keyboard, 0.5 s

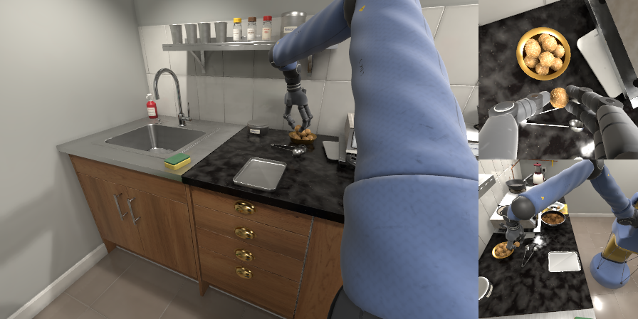R 283 305 984, 24 97 10, 65 -8 -76, 26, tips 0 -25 176, 15 23 178, -15 24 178. Base. Head -43 26. Camera 421, 0 44 90, 100 0 0

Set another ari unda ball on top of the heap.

> d41 f1 w77 i2 q20 l4 x15
